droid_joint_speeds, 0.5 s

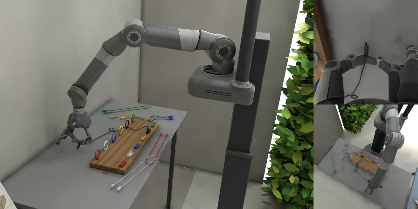R joints -24 76 -10 70 7 42 -6, 672 188 41, 0 0 -100, 100 3 0, 0, tips 0 -10 158, 30 110 169, 0 8 160, -30 110 168. Torso joints 976. Base. Camera -93 1482 851, 26 -89 -37, -95 -30 6

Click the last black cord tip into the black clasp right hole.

[-0.01, -0.09, -0.01, 0.07, -0.01, 0.02, -0.01, 1.00, 0.000, -0.004, 0.003, 0.000, -0.013, 0.007, 0.000, 0.008, 0.006, 0.000, -0.024, 0.013, 0.000, 0.000, 0.000, 0.000]
